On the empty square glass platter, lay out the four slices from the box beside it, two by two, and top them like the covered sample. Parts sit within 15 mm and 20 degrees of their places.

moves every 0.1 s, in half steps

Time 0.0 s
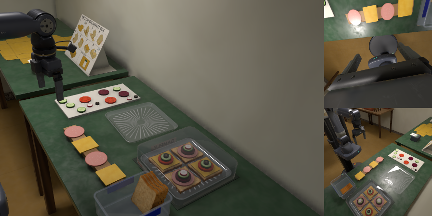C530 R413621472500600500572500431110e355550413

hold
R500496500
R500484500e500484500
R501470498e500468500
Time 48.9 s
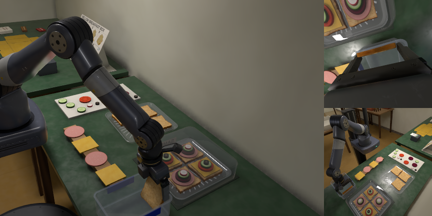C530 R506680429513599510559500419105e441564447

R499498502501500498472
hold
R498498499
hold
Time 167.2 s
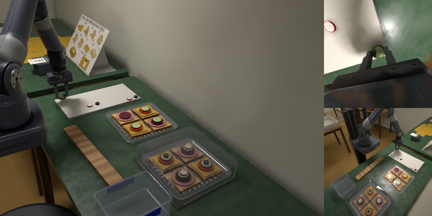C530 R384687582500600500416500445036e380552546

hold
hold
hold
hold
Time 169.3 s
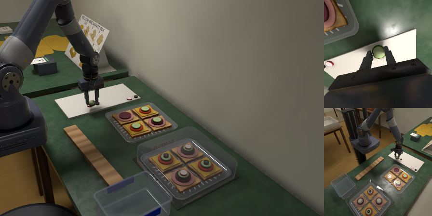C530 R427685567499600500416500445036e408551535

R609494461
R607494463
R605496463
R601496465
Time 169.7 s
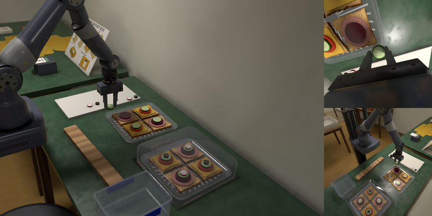C530 R451684559499600500416499445036e420554527

R585500469
R565508476
R539520484
R522528491501500498516
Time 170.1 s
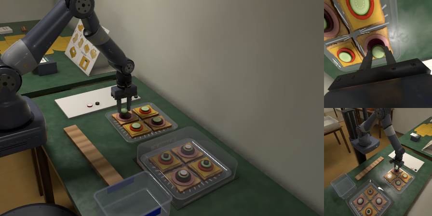C530 R466686554499600500416499445036e429558523

R508520496
hold
hold
R498498499
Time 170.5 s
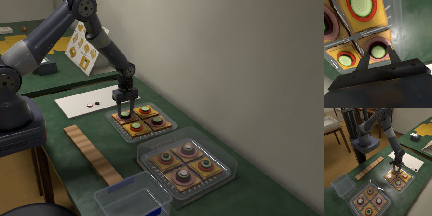C530 R467689554500600500416500445052e430560524

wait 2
R498482509
R499466522500504500486
R499468544500516500500
R500482567500530500500
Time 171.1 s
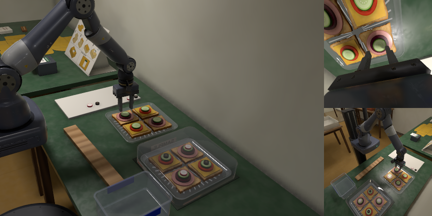C530 R467685557500600500415500448043e428559525

R498494586500538500500
R498498596500540500500
R499502599500540500500
R499504599500538500500
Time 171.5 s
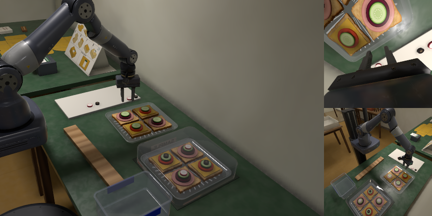C530 R467684579500600500403500477038e426566535

R499506592500536500500
R500508584501534498500
R499506562503524500500
R500502537503514500500
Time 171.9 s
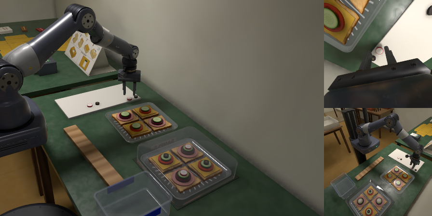C530 R467686597500600500400500501038e424578543

R499500514500506500500
R499500502500502500500
hold
hold
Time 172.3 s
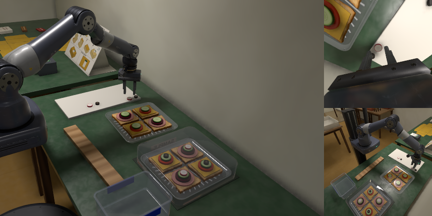C530 R467686599500600500400500504038e424579544

hold
R500514497
R498532499
R498538499
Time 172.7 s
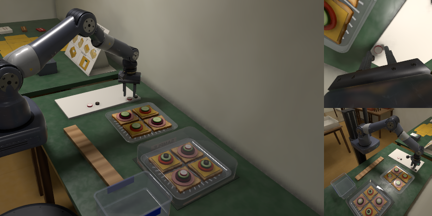C530 R467689599500600500400500503038e425582545

R498530499
R500516497
hold
hold
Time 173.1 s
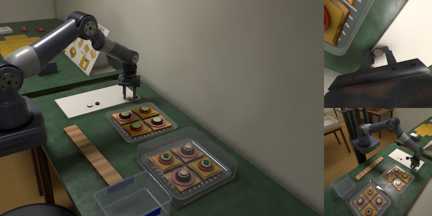C530 R467694600500600500400500503038e425584546

R500498497500500500486
hold
hold
hold
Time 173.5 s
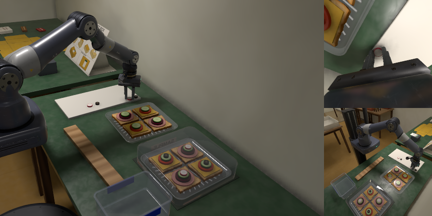C530 R467694599500600500400500503024e425585546

R500496497
R500482497
R500468497
R500464497
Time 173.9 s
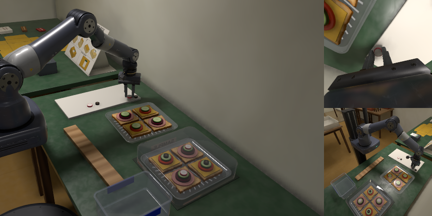C530 R467689599500600500400500503024e425582545

R498470499
hold
R500494497
hold
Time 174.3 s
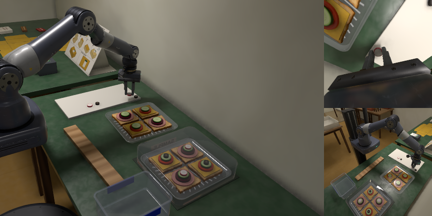C530 R467687599500600500400500503024e424580544

hold
R512494484
R523490465
R541486441
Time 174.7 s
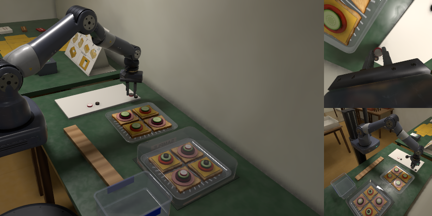C530 R470686595500600500400500503024e426578542

R553484422
R560484413
R561486411
R561490411
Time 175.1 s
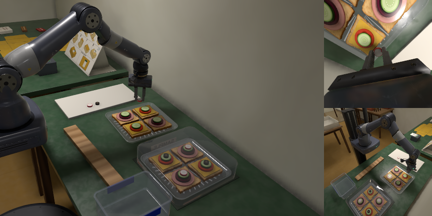C530 R483683576500600500400500503024e432573533

R561494411
R561494411
R560494413
R558496416
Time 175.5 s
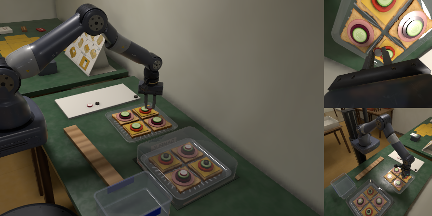C530 R497682557500600500400500503024e440572522

R553498425
R541506441
R529514457
R513522475
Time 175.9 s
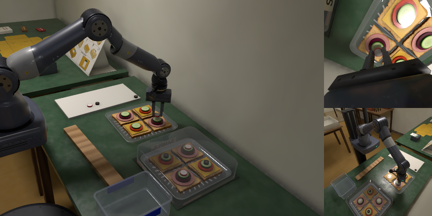C530 R505684546500600500400500503024e445574515

R504522491501500498513
R500514497
hold
R498498499
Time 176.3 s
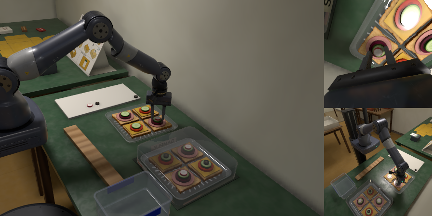C530 R505687545500600500400500503037e446576515

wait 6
R497498500
hold
hold
hold
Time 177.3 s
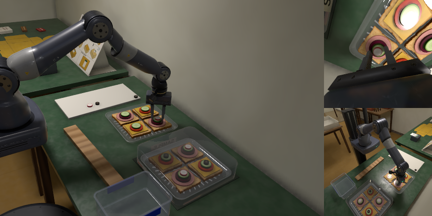C530 R505687546500600500400500503037e446576515

R494482508
R486468522500500500495
R469470555
R455484584
